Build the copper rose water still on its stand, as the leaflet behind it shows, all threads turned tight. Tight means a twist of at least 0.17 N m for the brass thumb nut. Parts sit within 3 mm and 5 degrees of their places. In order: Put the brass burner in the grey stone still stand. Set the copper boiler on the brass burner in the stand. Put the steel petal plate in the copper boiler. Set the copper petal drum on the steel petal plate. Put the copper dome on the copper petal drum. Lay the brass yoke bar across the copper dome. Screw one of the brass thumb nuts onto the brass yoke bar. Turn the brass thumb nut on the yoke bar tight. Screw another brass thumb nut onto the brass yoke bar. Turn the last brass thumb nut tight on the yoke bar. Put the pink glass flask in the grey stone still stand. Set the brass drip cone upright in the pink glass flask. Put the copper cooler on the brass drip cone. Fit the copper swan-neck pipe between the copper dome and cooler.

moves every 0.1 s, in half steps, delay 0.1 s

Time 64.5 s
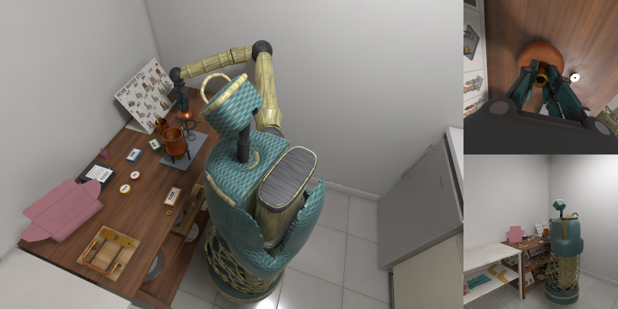C551 R422751544500600500593500462020e539665549

hold
hold
hold
R498470499500496500500
R499440497500490500500
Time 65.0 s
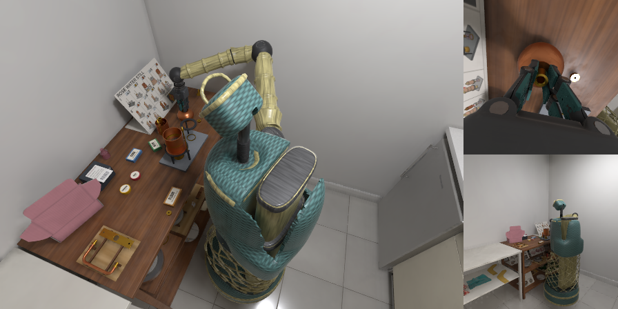C551 R422751544500600500593500463019e539665549

R499410491500484500500e511474489
R500394483501478498500e511472489
R499392470501472498500
R500400452500468500500
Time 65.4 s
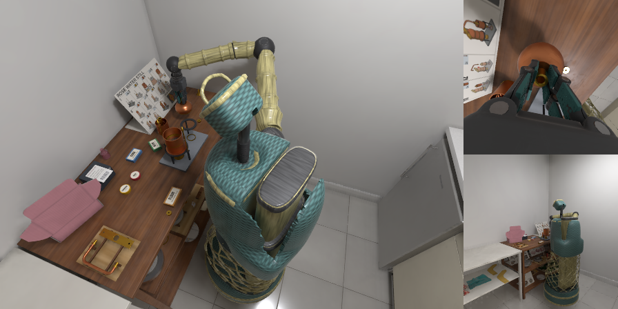C551 R422729541500600500598500479019e541658546

R499412433500466500500
R500420418500462500500e494472487
R499430411498460499500
R500440409498462499500
